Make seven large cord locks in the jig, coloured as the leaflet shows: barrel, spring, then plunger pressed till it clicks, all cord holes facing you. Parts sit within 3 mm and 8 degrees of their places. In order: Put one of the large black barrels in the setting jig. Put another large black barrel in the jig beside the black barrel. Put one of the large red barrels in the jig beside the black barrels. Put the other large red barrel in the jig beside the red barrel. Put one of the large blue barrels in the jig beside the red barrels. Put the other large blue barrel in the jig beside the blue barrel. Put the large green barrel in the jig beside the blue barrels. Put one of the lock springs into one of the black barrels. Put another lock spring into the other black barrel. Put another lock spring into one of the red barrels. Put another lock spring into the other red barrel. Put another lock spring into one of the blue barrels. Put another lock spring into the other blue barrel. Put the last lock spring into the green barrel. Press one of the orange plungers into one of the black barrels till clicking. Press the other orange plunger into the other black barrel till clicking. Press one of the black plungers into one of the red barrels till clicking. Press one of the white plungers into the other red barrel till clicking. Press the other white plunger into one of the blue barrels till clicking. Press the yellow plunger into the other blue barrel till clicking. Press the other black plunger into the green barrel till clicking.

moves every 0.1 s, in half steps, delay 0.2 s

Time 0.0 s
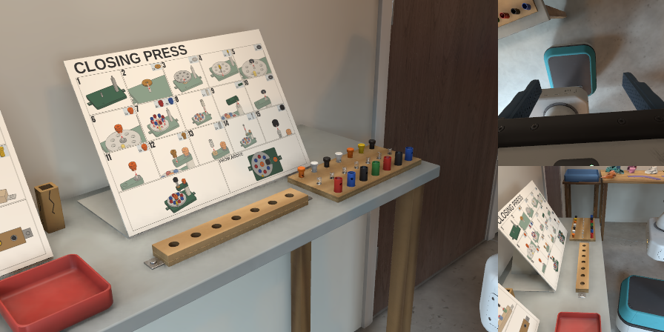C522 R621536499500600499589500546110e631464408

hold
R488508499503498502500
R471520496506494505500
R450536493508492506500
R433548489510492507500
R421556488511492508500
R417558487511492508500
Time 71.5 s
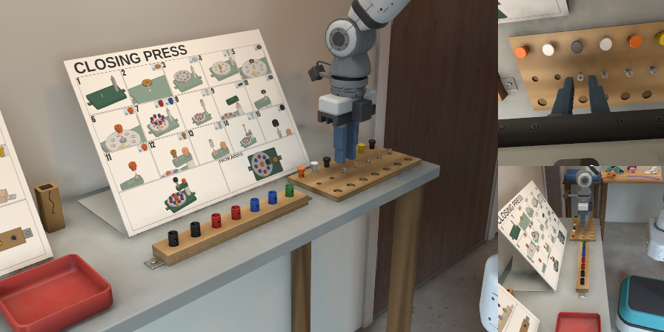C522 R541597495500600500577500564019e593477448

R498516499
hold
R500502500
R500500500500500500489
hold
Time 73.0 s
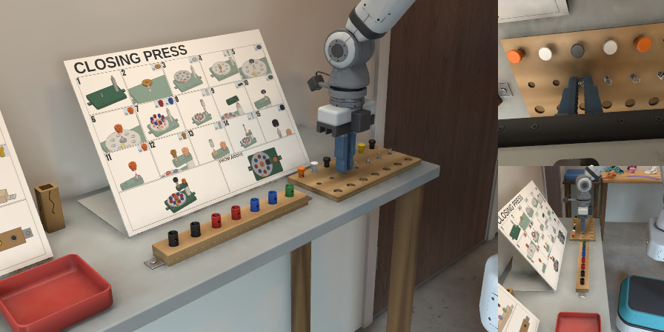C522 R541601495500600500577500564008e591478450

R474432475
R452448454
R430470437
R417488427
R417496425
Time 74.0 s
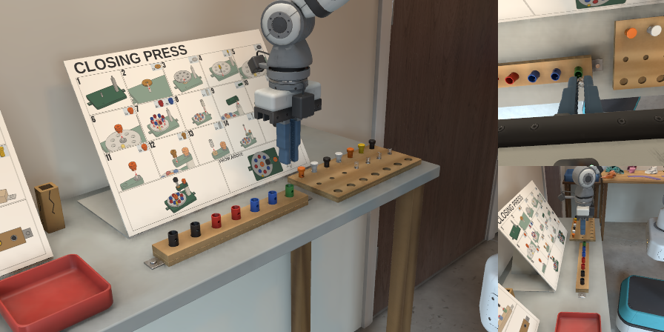C522 R510586467501600500577499564008e583478437

R420500427
R421504428
R428508436
R446516452
R467522470
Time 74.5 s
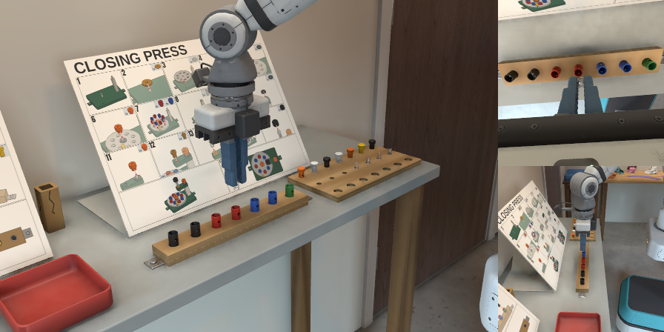C522 R488587448501600501577499564008e570485430

R484516485
hold
hold
hold
hold
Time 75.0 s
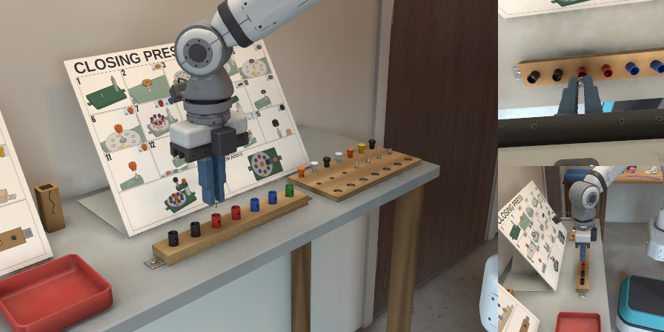C522 R482590442500600500577500564008e563490427

hold
R502508501
R503518500
R503520500
R500518500
R500516500
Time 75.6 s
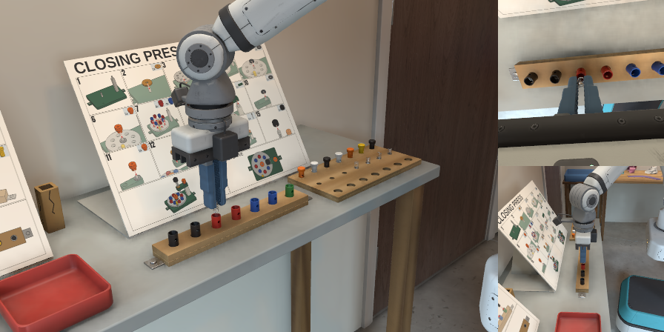C522 R482593442500600500577500564008e562491427

R500514500
R500508500
hold
hold
hold
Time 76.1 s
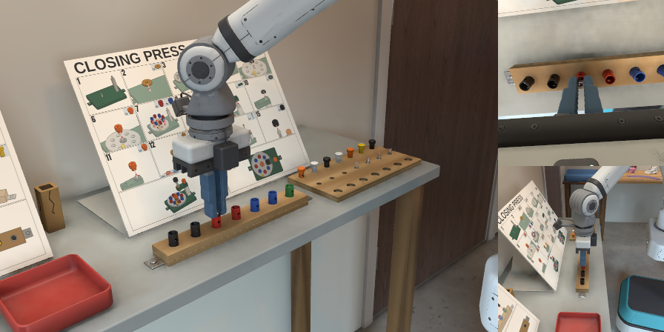C522 R482596442500600500577500564008e561492427

R500500500500500500508
hold
hold
hold
hold
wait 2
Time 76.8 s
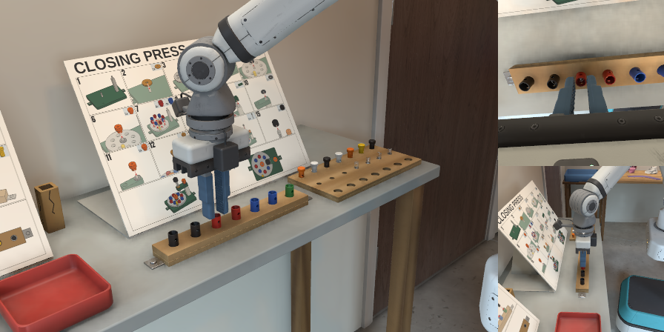C522 R482596442500600500577500564016e561492427

hold
R503484502500500500503
R510472507
R531474526
R551484546
R565492559
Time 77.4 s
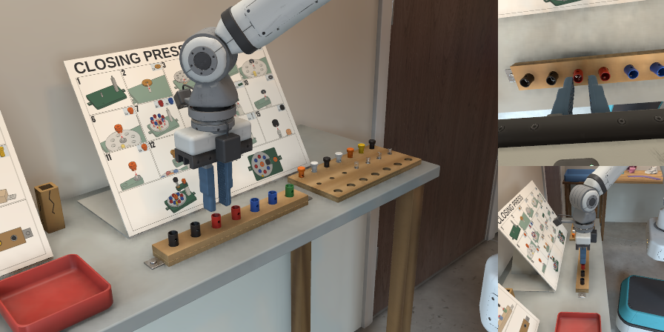C522 R484593443500600500577500564019e563491427

R572496564
R575498567
R574498568
R575500569
R577500568
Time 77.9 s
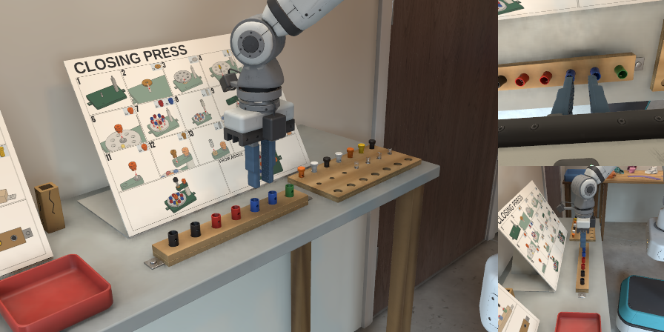C522 R502591460500600500577500564019e574483433

R575500567
R575500567
R575500567
R575498567
R575500567
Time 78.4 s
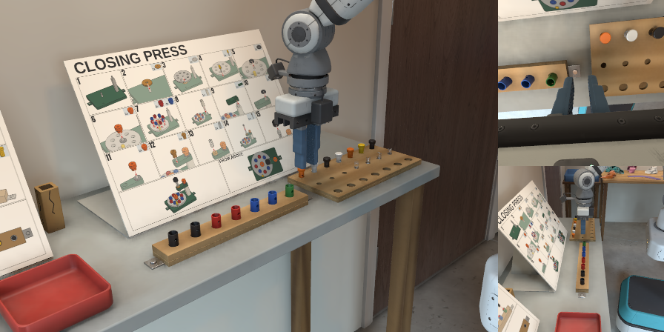C522 R523591478500600500577500564019e586477440

R575502567
R572506564
R564514558
R546524542
R526528522
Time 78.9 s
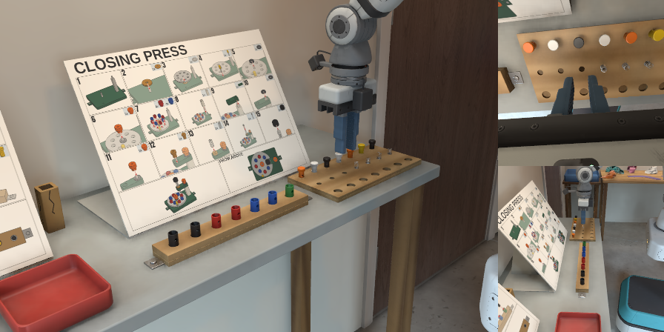C522 R543592496500600499577501564019e595475446

R510518510
R503506502
hold
hold
R500514500
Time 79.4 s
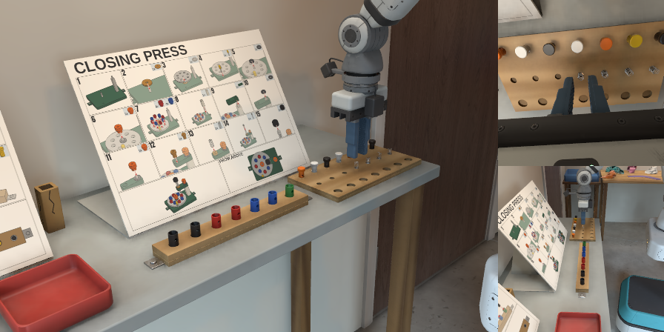C522 R548597500500600500577500564019e596476451

R500526500
R500526500
R500516500
hold
R500502500
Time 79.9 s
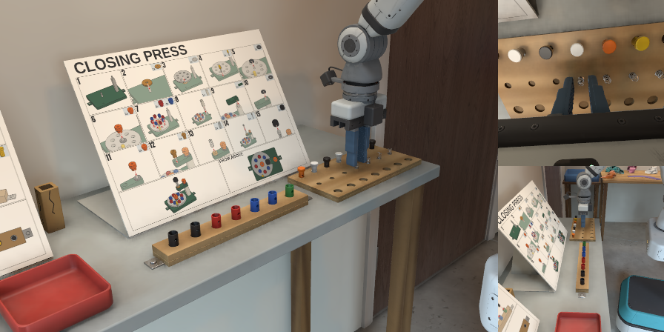C522 R548601500500600500577500564019e594478452

R500500500502500501489
hold
hold
hold
R500500500500500500497
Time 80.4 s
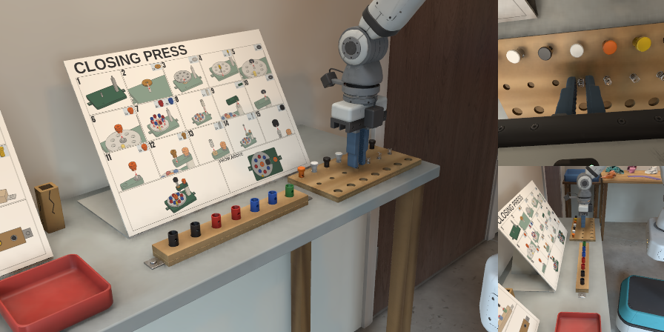C522 R548602500500600500577500564008e594478453

hold
hold
R500480500
R500460497
R491440488
R475432476
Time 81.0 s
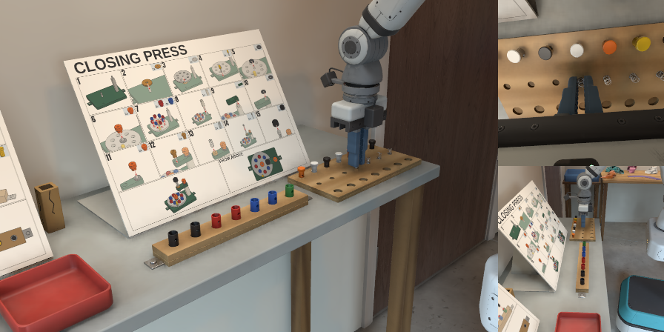C522 R548601500500600500577500564008e595478452

R450446457
R430470437
R420488427498500499500
R418496426
R418500426
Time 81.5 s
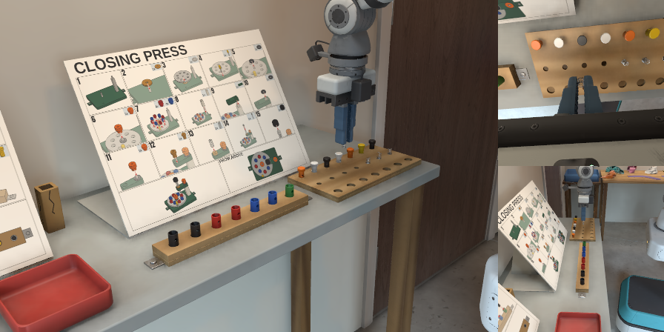C522 R538587491500600501577500564008e596474443

R417500427
R418500426
R418500426
R418502426
R420502427
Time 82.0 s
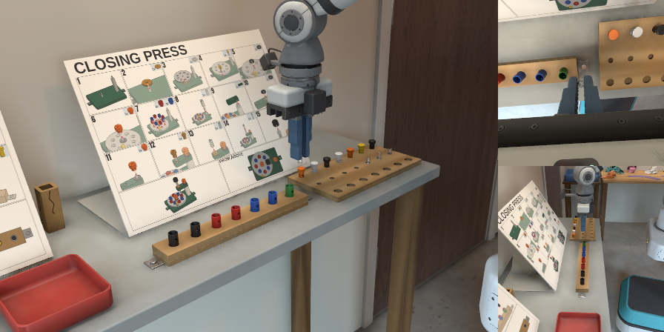C522 R516586472500600501577499564008e585477437

R423504429
R430508437
R448516453
R467522470
R484516485
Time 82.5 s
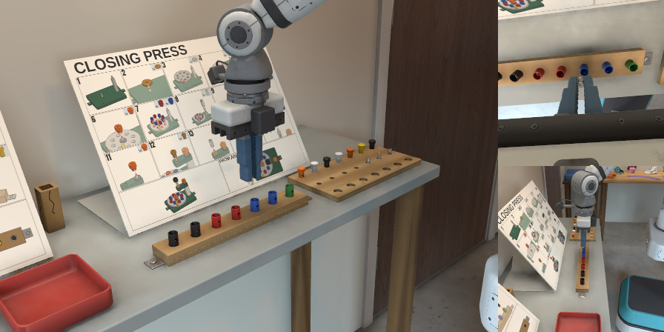C522 R493588451500600501577499564008e570485430

R495506496499500502500
hold
hold
R501508498
R502516497
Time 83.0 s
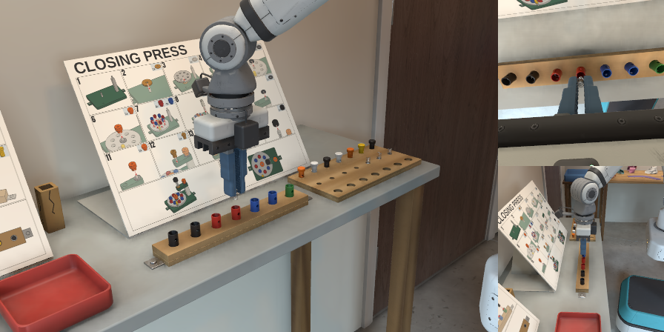C522 R490590449500600500577500564008e568486430

R501518498
R500518500
R500516500
R500514500
R501508498
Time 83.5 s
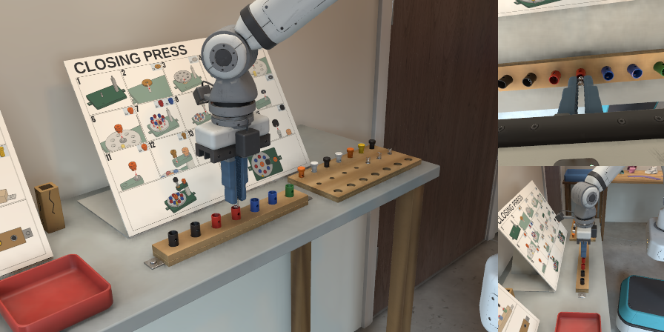C522 R490594448500600500577500564008e567487430

hold
R500500500
hold
R500500500500500500508
hold
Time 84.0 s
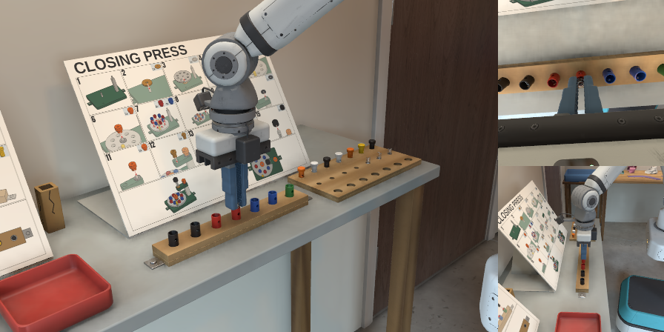C522 R490596448500600500577500564008e566488430

hold
hold
hold
hold
R503486502500500500503
R510474507
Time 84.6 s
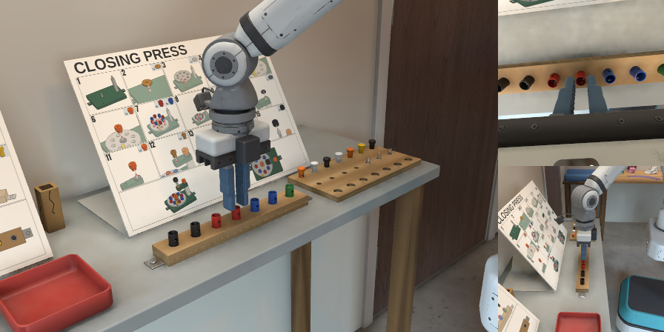C522 R490596448500600500577500564016e566488430

R530474527
R549484547
R564492558
R572496564
R574500568
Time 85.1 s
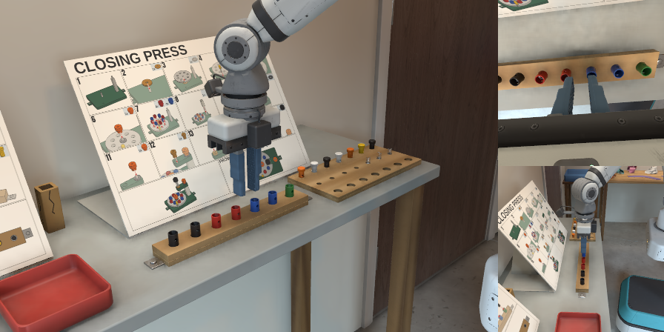C522 R496592454500600500577500564019e572484432

R574500568
R575500567
R575498567
R575500567
R574500568
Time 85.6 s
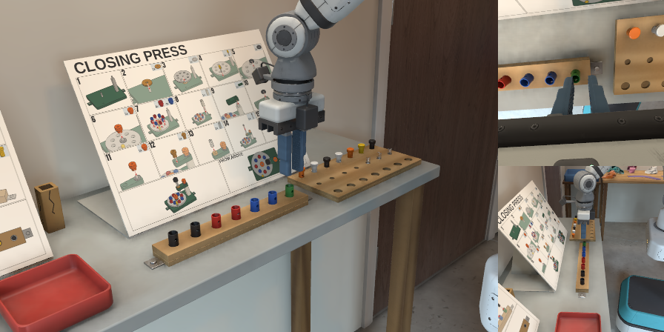C522 R516591471499600500577501564019e584478438

R575500567
R575498567
R575500567
R572502567
R569508565
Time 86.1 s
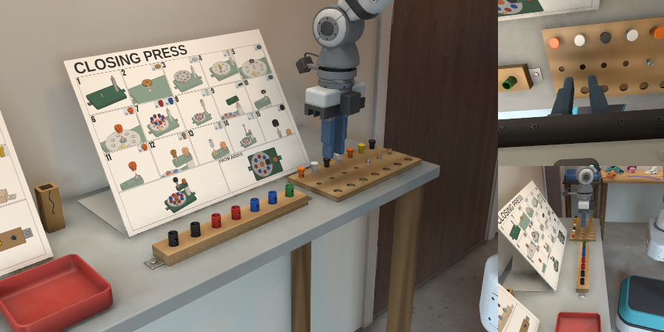C522 R539591491499600499577501564019e595475446

R562514557
R545522539
R526528522
R510520510
hold
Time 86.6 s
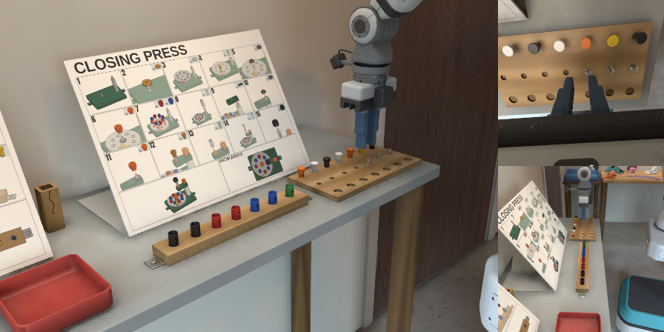C522 R554594505499600499577501564019e600475451

hold
hold
R500512500
R500524500
R500524500
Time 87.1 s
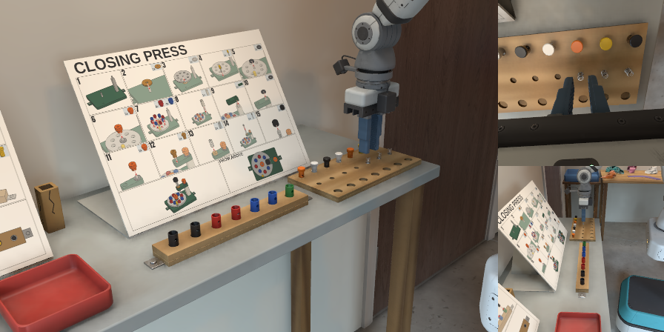C522 R555597506500600500577501564019e599476453

R500516500
hold
hold
R500500500501500498489
hold
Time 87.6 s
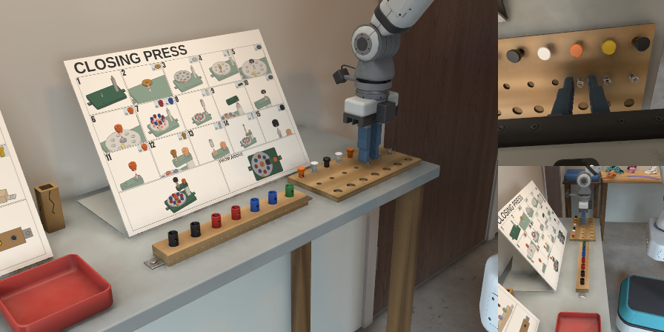C522 R555602506500600500577500564019e597478455

hold
hold
hold
hold
hold
hold
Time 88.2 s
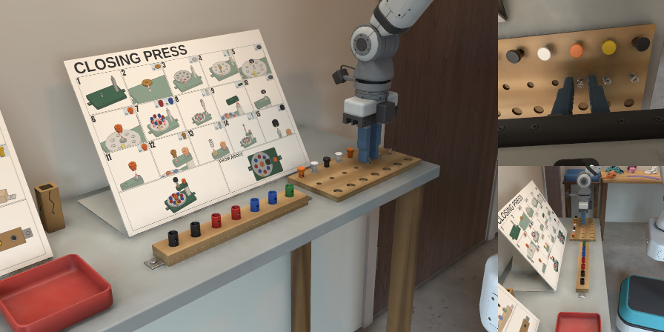C522 R555602506500600500577500564019e597478455

R500500500500500500497
hold
hold
R500480500
R498460496
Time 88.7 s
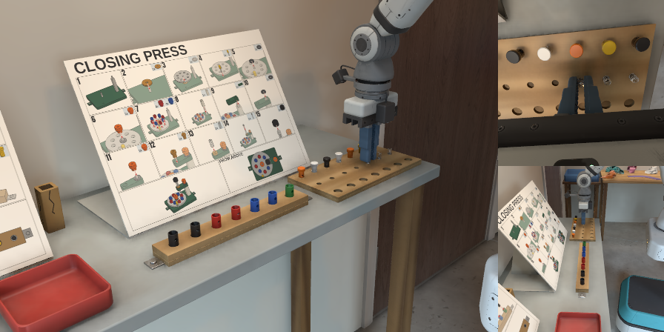C522 R555602506500600500577500564008e597478455

R488440489
R475434476
R453448457
R431470438499500502500
R421488428
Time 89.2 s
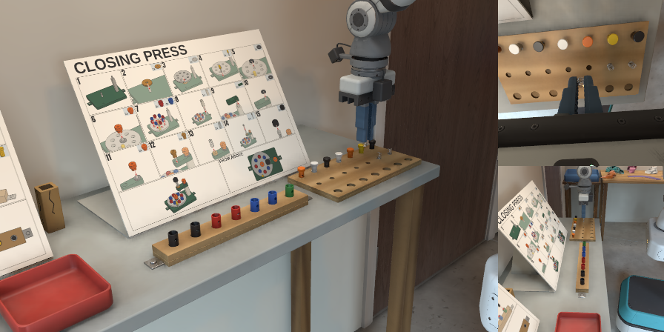C522 R549588501500600501577499564008e600474447

R420496427
R420500427
R420502427
R420500427
R420500427
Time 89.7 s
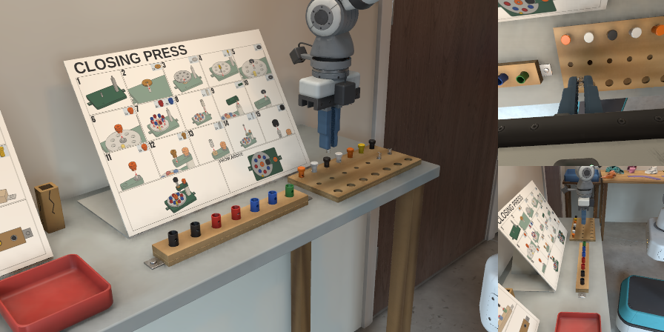C522 R530587483500600500577500564008e593474441

R420500427
R420500427
R423504429
R430508437
R448516453
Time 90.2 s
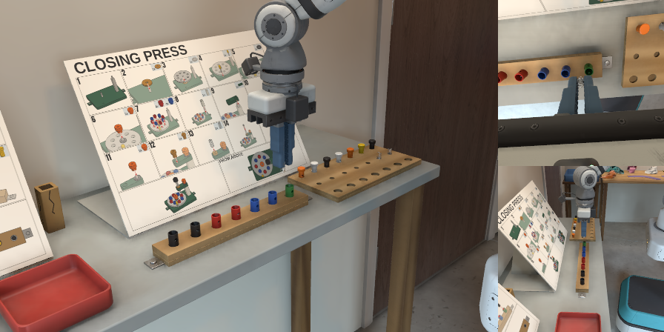C522 R508586464500600501577500564008e582478435

R467522470
R485516486
hold
hold
hold
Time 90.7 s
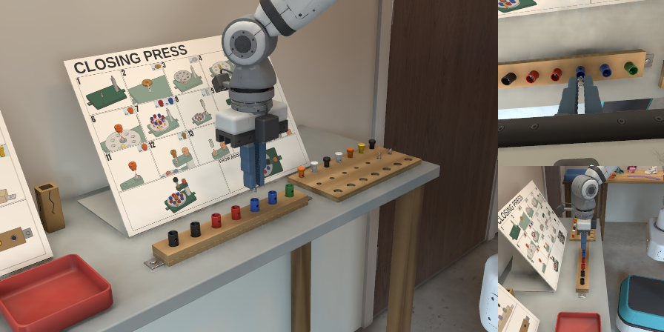C522 R497590455500600500577500564008e573483432

R500508500
R501516498
R501520498
R500518500
R500516500
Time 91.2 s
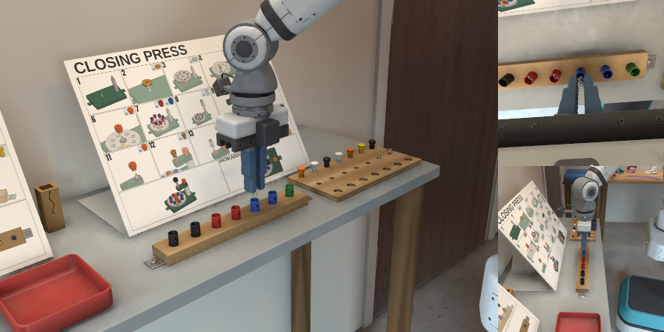C522 R498593455500600500577500564008e573484432

R500514500
hold
R500502500
hold
hold
